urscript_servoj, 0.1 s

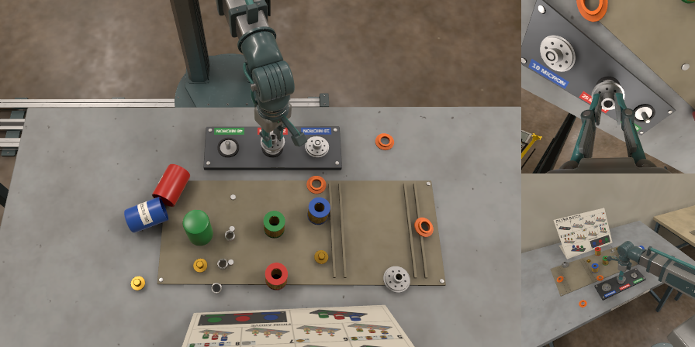R joints -19 86 49 31 0 -86 -21, 561 173 66, 0 0 -100, 64 -77 0, 21. Torso joints 698. Base. Camera 1167 167 1167, -42 -2 -91, 0 100 -2
servoj([-0.3281, 1.5008, 0.049, 0.031, -0.0022, -1.4989, -0.3679])
rq_move(200)
set_torso([0.698])
set_base([0.000, 0.000, 0.0000])

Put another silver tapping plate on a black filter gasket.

servoj([-0.3281, 1.4950, 0.050, 0.031, -0.0022, -1.4933, -0.3679])
rq_move(216)
